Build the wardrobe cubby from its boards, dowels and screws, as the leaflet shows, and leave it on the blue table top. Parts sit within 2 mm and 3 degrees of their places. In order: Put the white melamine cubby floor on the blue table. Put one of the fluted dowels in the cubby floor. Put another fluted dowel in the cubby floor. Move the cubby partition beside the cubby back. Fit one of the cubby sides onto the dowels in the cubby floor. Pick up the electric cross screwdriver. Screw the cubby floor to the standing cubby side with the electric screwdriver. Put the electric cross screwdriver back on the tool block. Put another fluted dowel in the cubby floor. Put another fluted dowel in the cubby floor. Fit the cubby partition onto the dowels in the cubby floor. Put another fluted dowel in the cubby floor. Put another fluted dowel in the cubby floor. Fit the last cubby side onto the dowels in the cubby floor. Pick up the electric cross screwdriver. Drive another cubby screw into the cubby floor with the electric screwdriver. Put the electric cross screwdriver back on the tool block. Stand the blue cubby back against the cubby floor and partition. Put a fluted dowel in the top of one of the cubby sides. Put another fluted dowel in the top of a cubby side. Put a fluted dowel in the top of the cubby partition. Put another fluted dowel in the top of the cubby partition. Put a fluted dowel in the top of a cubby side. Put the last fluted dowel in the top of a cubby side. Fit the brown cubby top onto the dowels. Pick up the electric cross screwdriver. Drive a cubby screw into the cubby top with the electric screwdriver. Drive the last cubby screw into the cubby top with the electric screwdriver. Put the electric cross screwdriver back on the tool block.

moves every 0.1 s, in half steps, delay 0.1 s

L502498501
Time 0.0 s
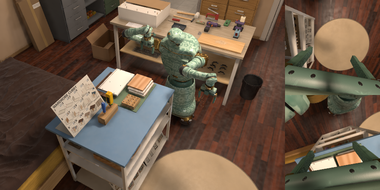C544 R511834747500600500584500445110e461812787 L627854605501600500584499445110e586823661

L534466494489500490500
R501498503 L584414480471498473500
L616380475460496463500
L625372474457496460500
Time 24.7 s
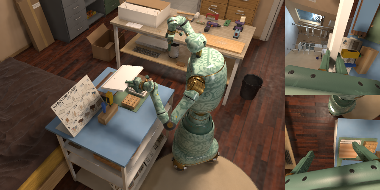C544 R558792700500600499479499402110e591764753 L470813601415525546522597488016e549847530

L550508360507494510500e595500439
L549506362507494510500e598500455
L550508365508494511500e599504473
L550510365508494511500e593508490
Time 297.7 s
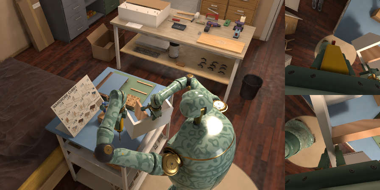C544 R517832537493599514460484590016e579778573 L467779476498600500524500597042e459741406

R504492502497544501500
R503492499496544503500
R503492499498544504500
R503490499498544504500
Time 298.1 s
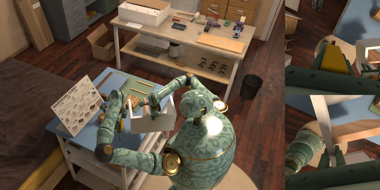C544 R518832538498600509491491599016e578776573 L467779476498600500524500597042e459741406

R503490499496544503500
R504492497496546500500
R504492497496546500500
R503492499497544501500
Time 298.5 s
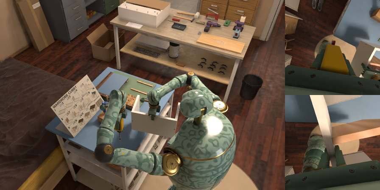C544 R518832537499600500533500594016e580774574 L467779476498600500524500597042e459741406

R503490499498544504500
R501490498496544503500
R501490498496544505500
R503492499498544504500
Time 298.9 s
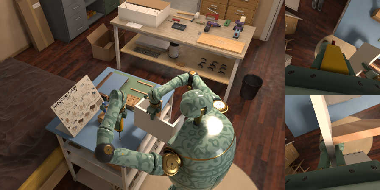C544 R517832537495600495562507578016e583773575 L467779476498600500524500597042e459741406

R503492499498544504500
R501492498496544505500
R500492500496544505500
R502492501496544503500
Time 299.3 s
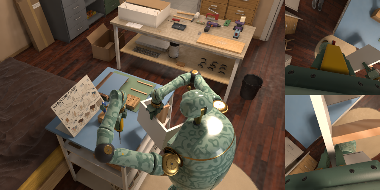C544 R517832537485599494588516545016e588772576 L467779476498600500524500597042e459741406

R503490499496544505500
R503490499497544505500
R504490502499544506500
R501490503501544507500
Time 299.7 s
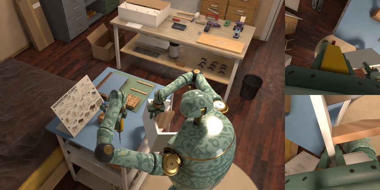C544 R516831538476597499597524509016e590771577 L467779476498600500524500597042e459741406

R502492501501544507500
R502492501499544506500
R501492503499542506500
R496492505501540512500
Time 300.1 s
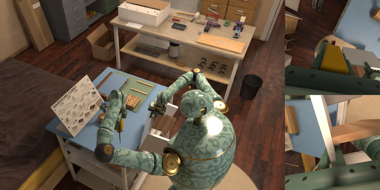C544 R516831539470595509592531478016e590769577 L467779476498600500524500597042e459741406

R474494514505532522500
R450496527512520532500
R433500535516508536500
R426500536521500536500
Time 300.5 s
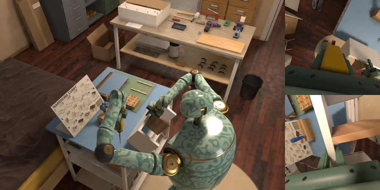C544 R507832544453585524575553461016e588771576 L467779476498600500524500597042e459741406

R437500530521500536500
R459498523521502536500
R493502506520500533500e509534500
R518506491519498531500
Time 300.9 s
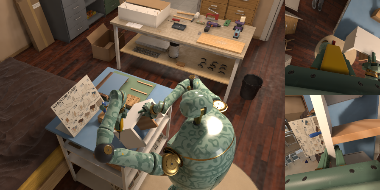C544 R494834551430562535555578470016e586782576 L467779476498600500524500597042e459741406

R529510485518500528500
R528514487517500530500
R524520487517498530500
R524526487517500530500
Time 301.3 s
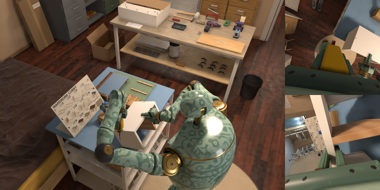C544 R499838548418540541535592481016e591794575 L467779476498600500524500597042e459741406

R521530488517500530500
R516532490515500529500
R512530493513500524500e501536483
R510526493511500519500
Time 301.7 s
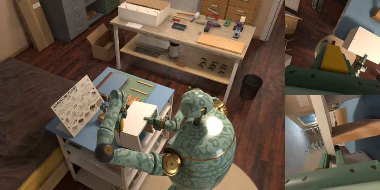C544 R503845546412515545513599493016e595808571 L467779476498600500524500597042e459741406

R507526494510500516500
R506526496508500515500
R504520497506500507500
R502512496
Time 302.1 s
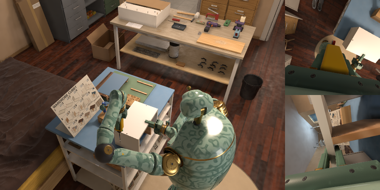C544 R504851546411500545500600499016e595815567 L467779476498600500524500597042e459741406

R501508498501500498500
hold
hold
L506498529500502500500
L511502561500504500500
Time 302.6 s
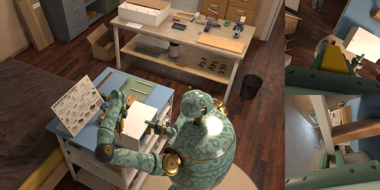C544 R504851546411500545500600500016e595816567 L467779477498600501524500597042e459740409

L515524580500504500500
L515546586502506501500
L514554588502506501500
L516556589502506501500
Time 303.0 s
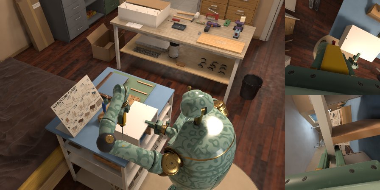C544 R504851546411500545500600500016e595816567 L470784492498600500527500596042e459741422

L516556589502506501500
L516556585
L511554561500504500500
L506548534
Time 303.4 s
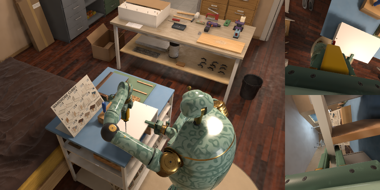C544 R504851546411500545500600500016e595816567 L473796512498600500530501595042e462747441

L502528514
L501508503503500499500
hold
hold
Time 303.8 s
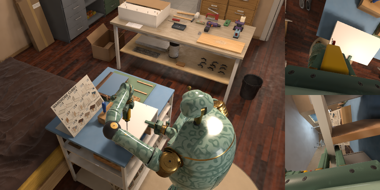C544 R504851546411500545500600500016e595816567 L474803516498600501532500595042e462751445

hold
hold
hold
L499500497
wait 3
